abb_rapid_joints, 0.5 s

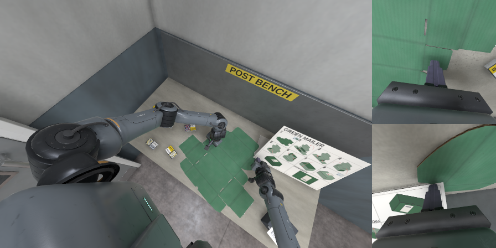R joints 44 27 -87 53 -3 -13 74, 645 -190 32, 66 24 -71, -34 94 0, 0. L joints 49 14 -75 56 -67 -33 118, 487 103 39, 0 -1 -100, 1 100 -1, 0. Torso joints 596. Base. Camera 199 45 906, 26 30 -92, 76 -65 0
T_ROB_R: MoveAbsJ [44.4,26.7,-87.0,52.9,-3.2,-12.5,74.1], vmax, fine, tool0;
T_ROB_R: g_MoveTo 0.0;
T_ROB_L: MoveAbsJ [48.6,14.0,-74.7,55.6,-66.8,-33.2,118.0], vmax, fine, tool0;
T_ROB_L: g_MoveTo 0.0;
Set_torso [596.3];
Set_base [0.0,0.0,0.0];

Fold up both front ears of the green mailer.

T_ROB_R: MoveAbsJ [44.4,26.8,-87.0,53.1,-3.2,-12.5,74.1], vmax, fine, tool0;
T_ROB_R: g_MoveTo 1.2;
T_ROB_L: MoveAbsJ [47.6,10.7,-76.3,47.2,-61.0,-31.3,112.1], vmax, fine, tool0;
T_ROB_L: g_MoveTo 1.2;
Set_base [0.0,-0.1,0.0];
